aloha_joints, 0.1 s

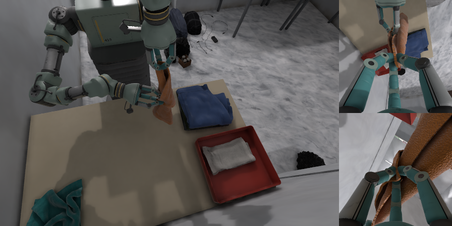R joints 73 24 -69 110 -140 37 109, 545 130 296, 41 90 -18, -91 41 0, 1, tips 0 -5 148, 8 7 148, -8 7 148. L joints 142 10 -126 53 -89 132 170, 524 137 490, 6 5 -100, -99 -10 -6, 1, tips 0 8 147, 7 -5 148, -4 -8 147. Torso joints 308. Base. Camera 887 47 897, -41 16 -90, 26 96 5
[2.482, 0.170, -2.199, 0.922, -1.560, 2.300, 2.966, 0.01, 0.000, 0.008, 0.147, 0.007, -0.005, 0.148, -0.004, -0.008, 0.147, 1.270, 0.419, -1.207, 1.913, -2.443, 0.644, 1.903, 0.01, 0.000, -0.005, 0.148, 0.008, 0.007, 0.148, -0.008, 0.007, 0.148, 0.308, 0.000, 0.000, 0.000]

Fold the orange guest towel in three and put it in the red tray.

[2.482, 0.170, -2.199, 0.922, -1.560, 2.300, 2.966, 0.26, 0.000, -0.019, 0.128, -0.028, 0.016, 0.116, 0.025, 0.015, 0.118, 1.271, 0.419, -1.207, 1.913, -2.443, 0.644, 1.903, 0.28, 0.000, 0.025, 0.127, -0.025, -0.014, 0.117, 0.025, -0.015, 0.117, 0.308, 0.000, 0.000, 0.000]
